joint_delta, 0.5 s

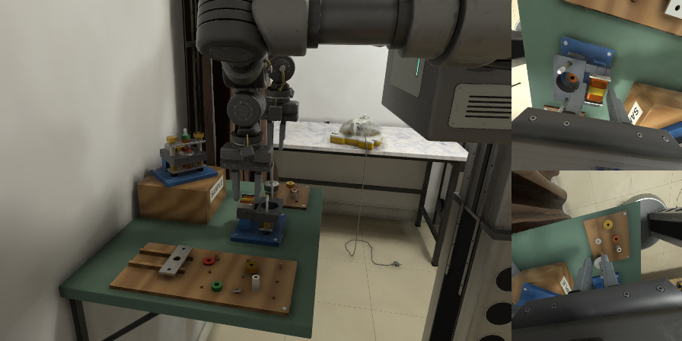R joints 104 24 -114 129 -68 -2 108, 401 -173 150, 0 0 -100, -99 10 0, 18. L joints 92 4 -111 100 -67 -2 89, 456 33 83, 0 -3 -100, 100 -10 0, 38. Torso joints 806. Base. Camera 365 804 435, 9 -93 -35, -99 -10 2

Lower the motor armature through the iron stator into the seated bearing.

R499498500498500500500500 L535573473534516520361497 B500500500
